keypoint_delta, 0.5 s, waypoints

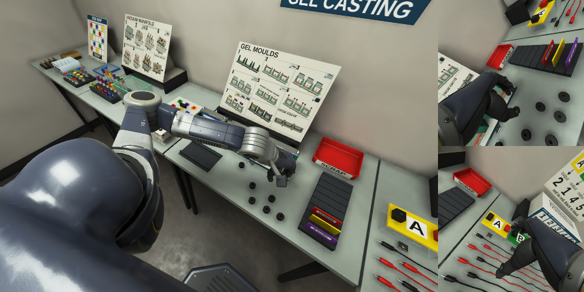R 539 414 40, 0 100 0, 60 0 80, 96, tips 15 -12 123, 21 106 124, 4 106 125, -13 107 122, -28 104 102. L 203 527 318, 2 100 2, -94 3 -33, 35, tips 15 -22 125, 24 -71 125, 7 -72 126, -10 -40 66, -21 -39 60. Base. Head 37 49. Camera 617, 0 75 66, 100 0 0

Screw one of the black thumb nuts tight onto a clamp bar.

R500500500 L487537459501500508505499488t500500500i500500500m500500500r500500500l500500500 B500500500
